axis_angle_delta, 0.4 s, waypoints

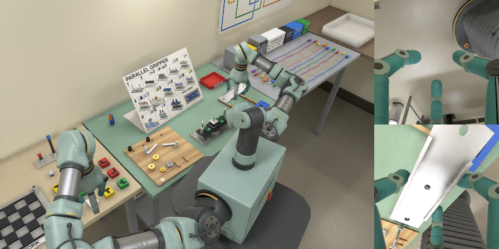R 314 -598 153, 1 -1 -100, -98 20 -1, 65, tips 0 -48 147, 32 19 146, -30 19 146. L 353 320 299, 0 0 -100, 0 -100 0, 50, tips 0 33 147, 29 -16 147, -29 -17 146. Base. Camera -174 647 1130, 39 -63 -67, -84 -55 3

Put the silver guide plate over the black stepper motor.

right position: 1.7 16.6 -1.1; rotation: 0.12 0.17 -0.98 2.7; gripper: 4.9; thumb: 0.0 1.3 -0.2; index: -0.1 -0.8 -0.1; middle: 0.2 -1.0 -0.2
left position: 0.0 0.1 0.0; gripper: 5.1; thumb: 0.0 0.0 0.0; index: 0.0 0.0 0.0; middle: 0.0 0.0 0.0
base: 0.0 0.0 0.0
